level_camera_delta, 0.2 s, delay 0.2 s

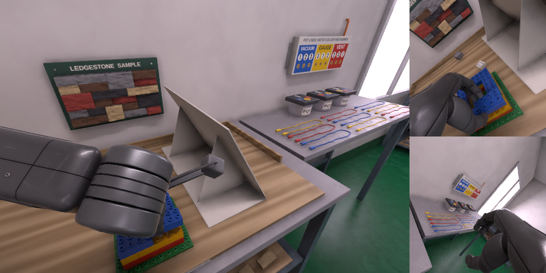R 385 66 261, 20 86 48, 33 -52 79, 50, tips 15 15 124, 24 80 126, 6 80 125, -10 40 66, -21 39 60. L -100 319 234, 3 100 4, 45 2 -89, 27, tips 15 -24 124, 23 -66 125, 6 -66 125, -10 -43 56, -22 -42 51. Base. Camera 426, 0 48 88, 100 1 0

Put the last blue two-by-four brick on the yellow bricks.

R500500499500500500501t500500500i500500500m500501501r500500500l500500500 L498522501503500498485t501485496i499508498m500507497r500501500l500500500 B500500500
